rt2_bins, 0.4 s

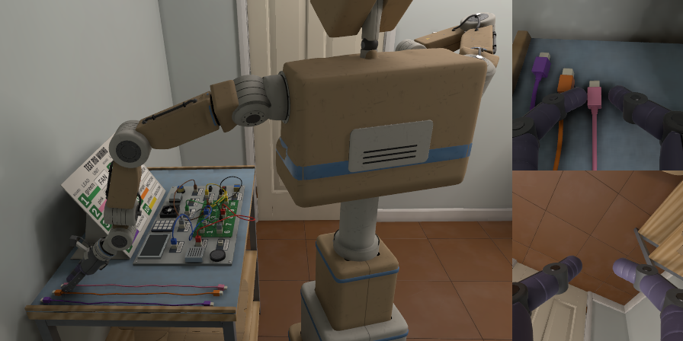R 322 -254 231, 17 4 -98, -26 97 0, 26, tips 0 -21 146, 0 21 147. L 112 812 16, 12 76 -64, 99 -15 0, 18, tips 0 18 146, 0 -17 147. Base. Camera -842 430 772, 88 -16 -45, -20 -98 -5

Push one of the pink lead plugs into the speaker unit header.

0 128 127 128 128 128 128 203 128 128 128 128 128 128 128 128 127 128 128 128 220 128 128 128 128 128 128 128 128 128
